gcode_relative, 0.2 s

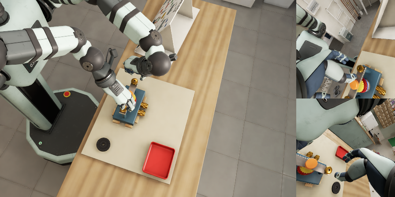R 475 -62 198, 0 0 -100, 94 -35 0, 44, tips 13 11 104, 20 68 105, 5 67 105, -8 34 56. L 478 61 197, -1 0 -100, 92 -40 -1, 44, tips 13 -11 104, 20 -68 105, 5 -67 105, -9 -34 56. Base. Camera 624 -368 936, -9 42 -90, 95 31 5

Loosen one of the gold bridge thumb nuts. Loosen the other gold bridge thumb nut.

T1 G91 G1 X-0.7 Y1.3 Z-13.5 A0.0 B0.0 C0.0 S43.9
T2 G91 G1 X-1.4 Y1.1 Z-13.5 A-0.1 B-0.4 C0.0 S43.6
